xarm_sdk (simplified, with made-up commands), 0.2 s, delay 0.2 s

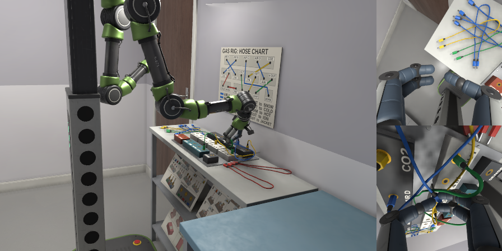R 524 -173 918, -33 31 -89, -90 -38 20, 1, tips 0 -14 129, 12 6 132, -12 1 129. L 356 337 1060, 10 33 -94, 49 -84 -24, 17, tips 0 17 129, 12 -16 131, -12 -16 131. Base. Camera -230 -1314 1334, 41 88 -24, 91 -42 3
right.set_servo_cartesian([524.4, -173.4, 918.5, 167.3, 24.1, -72.4])
right.set_gripper_position(5)
right.move_thumb(0.0, -14.2, 128.5)
right.move_index(11.5, 6.4, 132.1)
right.move_middle(-11.5, 0.8, 128.9)
left.set_servo_cartesian([355.8, 336.8, 1060.0, -165.4, -14.2, 26.4])
left.set_gripper_position(112)
left.move_thumb(0.0, 17.4, 129.4)
left.move_index(11.5, -16.3, 130.7)
left.move_middle(-11.5, -16.2, 130.8)
base.move(0.0, 0.0, 0.0)

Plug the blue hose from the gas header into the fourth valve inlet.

right.set_servo_cartesian([510.0, -166.8, 899.7, 167.4, 24.1, -72.4])
right.set_gripper_position(0)
right.move_thumb(0.0, -10.9, 126.8)
right.move_index(11.5, 0.8, 128.5)
right.move_middle(-11.5, 1.1, 128.8)
left.set_servo_cartesian([355.5, 336.8, 1060.1, -165.4, -14.2, 26.4])
left.move_thumb(0.0, 17.6, 129.5)
left.move_index(11.5, -16.6, 130.9)
left.move_middle(-11.5, -16.5, 130.9)
base.move(0.0, 0.1, 0.0)
